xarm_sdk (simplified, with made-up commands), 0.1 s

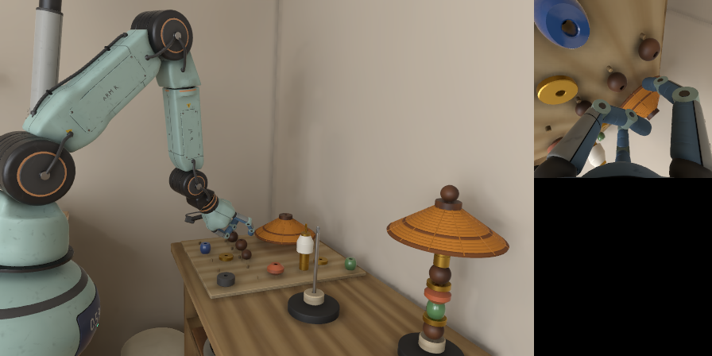R 398 328 880, 55 43 -71, 56 43 70, 55, tips 0 28 102, 34 20 146, -35 20 147. Base. Camera 256 -797 1265, 19 96 -19, 98 -19 3
arm.set_servo_cartesian([398.0, 328.0, 880.2, 135.5, -0.1, 127.7])
arm.set_gripper_position(332)
arm.move_thumb(0.0, 28.0, 102.0)
arm.move_index(33.8, 19.8, 146.3)
arm.move_middle(-34.7, 20.1, 146.9)
base.move(0.0, 0.0, 0.0)

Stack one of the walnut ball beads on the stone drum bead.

arm.set_servo_cartesian([399.2, 328.7, 860.2, 135.5, -0.1, 127.7])
arm.set_gripper_position(334)
arm.move_thumb(0.0, 27.9, 102.1)
arm.move_index(33.9, 19.8, 146.2)
arm.move_middle(-34.6, 20.2, 146.9)
base.move(0.0, -0.2, 0.0)
